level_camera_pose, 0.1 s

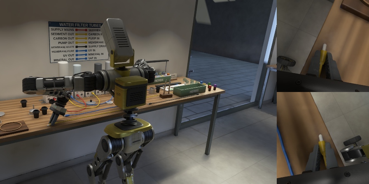R -35 712 1755, 45 87 20, 41 0 -91, 13. L -507 712 1413, -34 86 -37, -75 0 66, 13. Base. Camera 727, 2 31 95, 100 -7 0
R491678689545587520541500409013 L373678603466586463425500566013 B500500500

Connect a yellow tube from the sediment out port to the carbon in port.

R491674689545587521542500409000 L374674604466586463426500567000
